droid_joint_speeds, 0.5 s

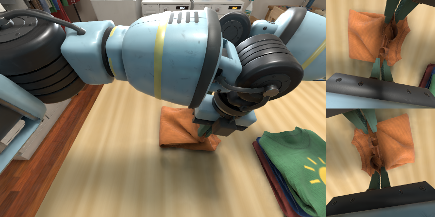R joints 130 32 -86 94 103 -92 -113, 531 -115 867, -10 14 -99, 8 99 13, 5. L joints 138 -8 -91 89 -83 95 -89, 423 -106 866, 12 13 -99, -9 -99 -14, 6. Torso joints 273. Base. Camera 232 1 1172, 67 1 -75, 2 -100 0

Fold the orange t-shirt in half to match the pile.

[-0.04, 0.04, -0.01, 0.03, -0.03, 0.02, -0.02, 1.00, -0.03, -0.05, -0.03, -0.04, -0.03, -0.02, 0.00, 0.94, 0.000, 0.000, 0.000, 0.000]
